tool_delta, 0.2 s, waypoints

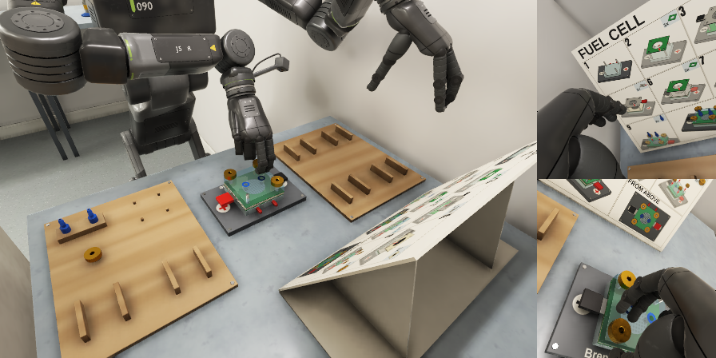R -11 386 525, 1 100 0, 37 0 -93, 35, tips 12 22 124, 25 73 125, 6 72 125, -10 40 61, -22 40 55. L 242 211 490, -1 100 0, -80 0 59, 96, tips 15 12 123, 21 -106 124, 4 -106 125, -13 -107 122, -28 -105 102. Base. Camera 446, 2 64 77, 100 -3 0

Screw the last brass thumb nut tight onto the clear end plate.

R500500500500500500501t503499500i500500500m500500500r500500502l500499504 L500500500t500500500i500500500m500500500r500501500l500500500 B500500500
